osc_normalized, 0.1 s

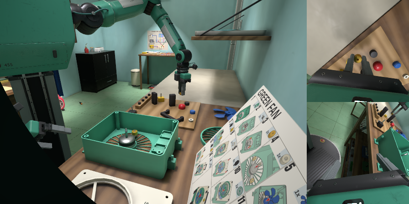R 268 -3 792, -13 81 -57, 60 52 61, 110. L 293 667 829, 1 0 -100, 94 -35 1, 22. Base. Camera 913 -83 1153, -71 60 -37, 65 76 -1

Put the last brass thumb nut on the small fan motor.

[0.000, 0.000, 0.000, 0.000, 0.000, 0.000, -1.00, 0.001, -0.111, 0.079, 0.000, 0.001, 0.015, 1.00, 0.000, 0.000, 0.000]
